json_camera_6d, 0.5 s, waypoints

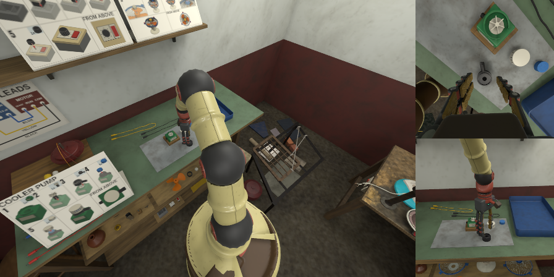R -136 -3 1098, -1 62 79, 9 -78 62, 62. Camera 926, 0 -62 -78
{"arm": {"position": [-0.136, -0.003, 1.098], "rotation": [-0.996, -0.077, 0.047, 0.090, -0.781, 0.617], "gripper": 0.062}}

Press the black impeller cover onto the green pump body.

{"arm": {"position": [-0.128, 0.003, 1.102], "rotation": [-1.000, 0.000, -0.009, -0.006, -0.783, 0.622], "gripper": 0.062}}
